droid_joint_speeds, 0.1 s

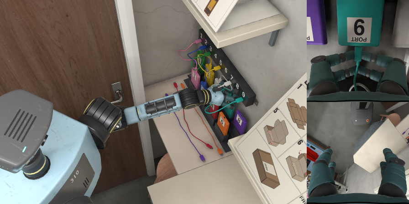R joints 150 29 -103 96 144 -103 -23, 328 -87 565, 0 0 -100, 0 100 0, 112, tips 19 -66 131, 19 66 131, -19 66 131, -19 -66 131. L joints -23 20 50 105 14 -29 -71, 362 700 229, 66 70 -26, -73 68 -2, 6, tips 18 11 107, 19 -11 108, -19 -5 107, -19 5 107. Torso joints 850. Base. Camera 502 -124 1240, -34 50 -80, 87 49 -6

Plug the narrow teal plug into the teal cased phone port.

[0.00, 0.01, 0.00, 0.01, 0.00, 0.00, 0.00, 0.00, 0.000, 0.000, 0.000, 0.000, 0.000, 0.000, 0.000, 0.000, 0.000, 0.000, 0.000, 0.000, 0.00, -0.01, 0.00, 0.01, 0.00, 0.00, 0.00, 1.00, 0.000, 0.000, 0.000, 0.000, 0.000, 0.000, 0.000, 0.000, 0.000, 0.000, 0.000, 0.000, 0.000, 0.000, 0.000, 0.00]
